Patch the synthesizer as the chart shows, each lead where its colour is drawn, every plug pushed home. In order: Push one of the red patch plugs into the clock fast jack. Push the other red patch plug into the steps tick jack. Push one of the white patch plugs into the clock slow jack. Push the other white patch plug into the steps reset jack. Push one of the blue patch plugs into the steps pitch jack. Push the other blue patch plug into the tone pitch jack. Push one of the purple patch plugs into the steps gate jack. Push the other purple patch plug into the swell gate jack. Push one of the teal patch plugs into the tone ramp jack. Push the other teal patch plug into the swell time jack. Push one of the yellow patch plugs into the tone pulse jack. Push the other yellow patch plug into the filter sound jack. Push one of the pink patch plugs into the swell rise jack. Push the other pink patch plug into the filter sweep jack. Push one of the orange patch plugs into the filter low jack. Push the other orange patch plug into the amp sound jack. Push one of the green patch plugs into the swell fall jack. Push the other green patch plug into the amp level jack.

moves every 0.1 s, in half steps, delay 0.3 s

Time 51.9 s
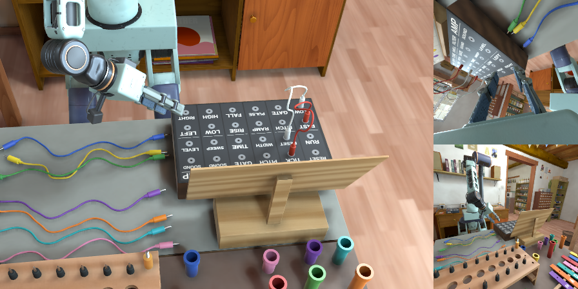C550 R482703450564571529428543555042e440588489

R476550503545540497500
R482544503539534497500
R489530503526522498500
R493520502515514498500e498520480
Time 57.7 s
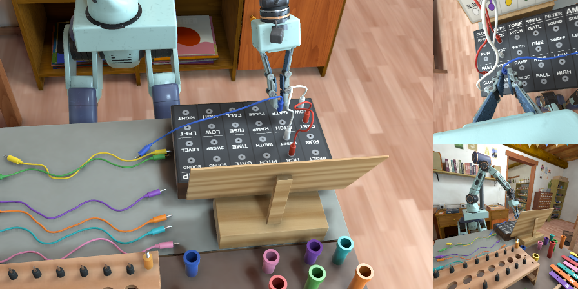C550 R548704460514589458403504476011e477583517

R499500497498500499500
hold
hold
hold
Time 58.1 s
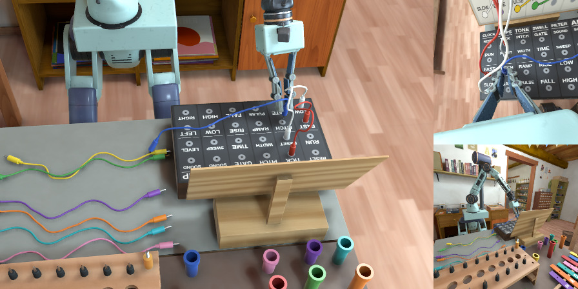C550 R550705459515586451404500472011e482585520

R500504500
R500510500
R500514500497500501500
R500514500
R500514500
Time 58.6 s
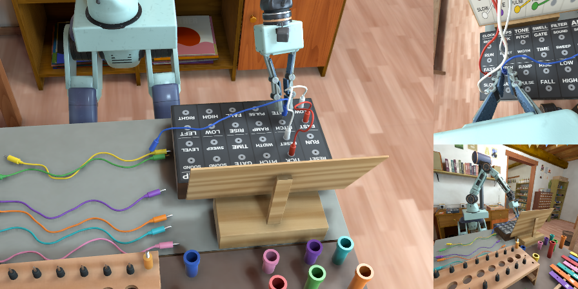C550 R550706459515585450404500472011e482585520

R498514499
R498516499
R500520500500498500500
R500526500
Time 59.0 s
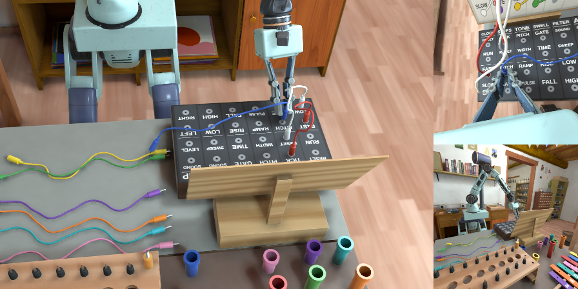C550 R550709459515585449404500472011e485586520

R500526500
R500530500
R500532500504500501500
hold
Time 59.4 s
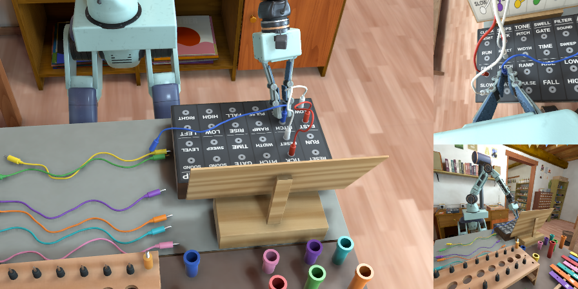C550 R550711459515584448404500471011e487587521

hold
hold
hold
R500512500
